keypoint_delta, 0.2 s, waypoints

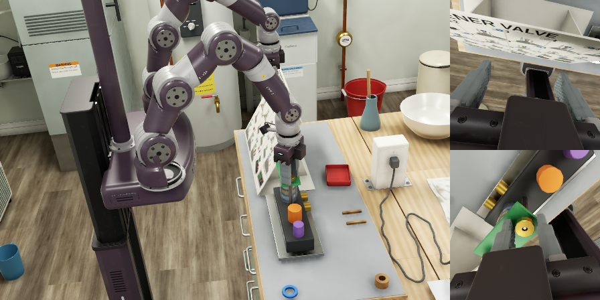R 104 944 1308, 0 100 0, -56 0 -83, 34. L 81 818 1663, 0 100 0, 7 0 -100, 94. Base. Camera 1131, -5 54 84, 100 9 0

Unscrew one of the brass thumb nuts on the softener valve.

R500500500519500479483499519 L500500500500500500500500500 B500500500
